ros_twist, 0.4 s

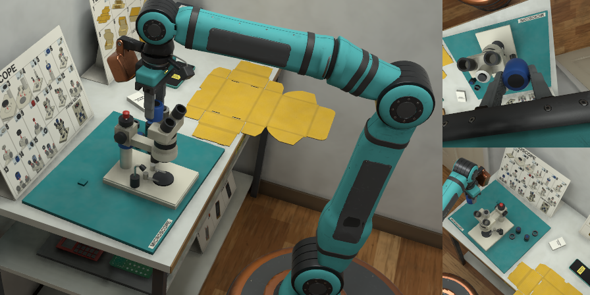R 530 32 320, 0 1 -100, 21 98 1, 41. Camera 249 1182 1158, 8 -78 -62, -98 -18 10

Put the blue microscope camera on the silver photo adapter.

twist: {linear: {x: 0.002, y: -0.149, z: -0.024}, angular: {x: 0.00, y: 0.00, z: 0.00}}
gripper: {position: 0.031}
